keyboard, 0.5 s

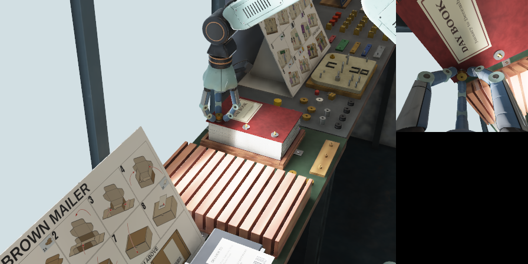R 58 795 1264, 0 100 -1, 5 -1 -100, 24, tips 0 -20 146, 17 10 147, -18 10 147. Base. Camera 894, 0 56 83, 100 0 0

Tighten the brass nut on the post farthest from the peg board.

> q45 x22 thumb 0 5 0 index -3 -3 0 middle 5 -3 0
